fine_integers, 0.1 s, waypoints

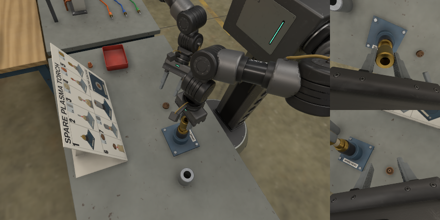R 530 -6 977, 55 30 -78, 48 -88 0, 56. L 557 161 992, 0 0 -100, 2 -100 0, 37. Camera 849 408 1629, -33 -43 -84, -86 50 8
52962,-564,97687,-27254,-6996,-9693,5630,55700,16070,99226,31408,362,-48,3735

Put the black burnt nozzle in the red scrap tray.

53594,5210,99511,-27142,-7051,-9759,5230,56038,17455,104703,31409,332,-71,43
